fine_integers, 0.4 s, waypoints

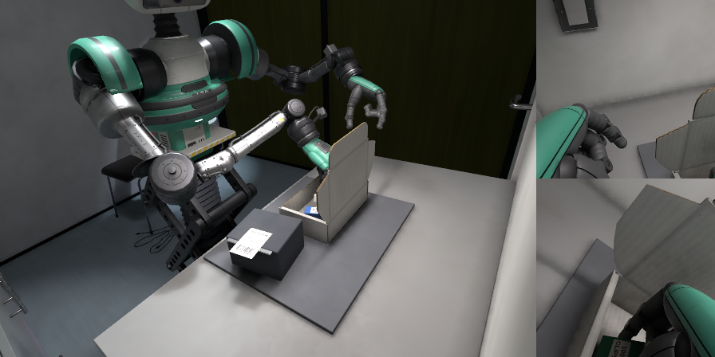R 459 87 906, 4 -1 -100, 100 -9 4, 14, tips 15 25 124, 15 63 126, 6 45 63, -10 42 56, -21 42 51. L 484 212 1043, 12 -53 -84, -99 -8 -9, 42, tips 15 -8 124, 15 -85 126, 6 -43 74, -10 -40 66, -21 -39 60. Base. Camera 794 -521 1321, -60 65 -47, 77 63 -11
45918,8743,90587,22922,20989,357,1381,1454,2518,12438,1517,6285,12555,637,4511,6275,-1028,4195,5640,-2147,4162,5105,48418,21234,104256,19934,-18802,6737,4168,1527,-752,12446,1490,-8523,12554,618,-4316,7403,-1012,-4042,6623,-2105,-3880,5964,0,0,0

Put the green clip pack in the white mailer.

45776,5994,95012,23433,22022,2303,0,1741,3921,12036,1717,4957,12153,634,4521,6279,-1053,4219,5629,-2097,4163,5085,48410,21256,104317,19935,-18807,6741,4151,1524,-738,12446,1496,-8517,12546,620,-4318,7414,-1018,-4034,6591,-2143,-3893,5906,8,-8,-2
